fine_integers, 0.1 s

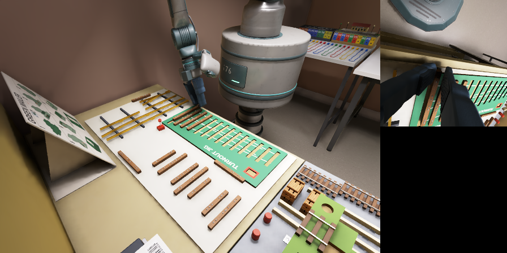R 326 15 715, -4 39 -92, -14 91 39, 15. Base. Camera 744 575 1126, -43 -67 -60, -83 56 -2
32632,1522,71503,2355,-30554,-6221,1493,0,0,0

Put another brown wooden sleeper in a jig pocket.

32649,1496,70617,2343,-30538,-6173,1493,23,-9,-1
